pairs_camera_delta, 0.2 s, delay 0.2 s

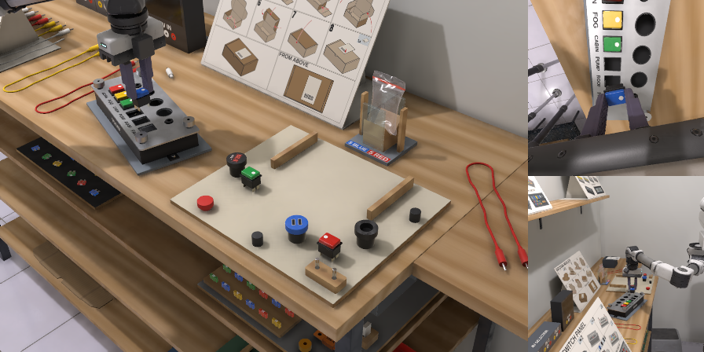R -230 -162 1264, 3 80 59, 72 -43 54, 26. Base. Camera 736, -4 -80 -60

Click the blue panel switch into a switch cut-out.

position x=-23 y=-5 z=+29 rotation rx=+0.4 ry=+11.3 rz=+8.3 grip=-26 | base forward=+0 left=+0 turn_left=+0.0
